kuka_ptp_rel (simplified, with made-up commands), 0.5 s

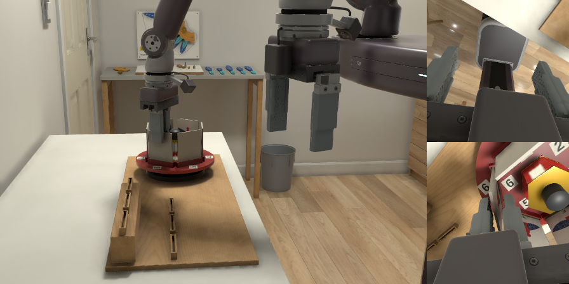R joints 39 59 11 84 0 26 11, 409 -472 121, 0 0 -100, -77 -64 0, 16. L joints -16 19 25 105 0 31 16, 404 89 273, 0 0 -100, 0 -100 0, 94. Torso joints 850. Base. Camera 771 620 444, -40 -87 -28, -91 41 1

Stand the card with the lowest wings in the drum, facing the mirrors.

R: PTP_REL {A1 4.49, A2 -20.41, A3 1.57, A4 16.89, A5 -0.45, A6 2.01, A7 -4.14}
R: GRIP(65.4)
L: PTP_REL {A1 -0.09, A2 0.04, A3 -0.03, A4 -0.07, A5 -0.05, A6 0.08, A7 0.13}
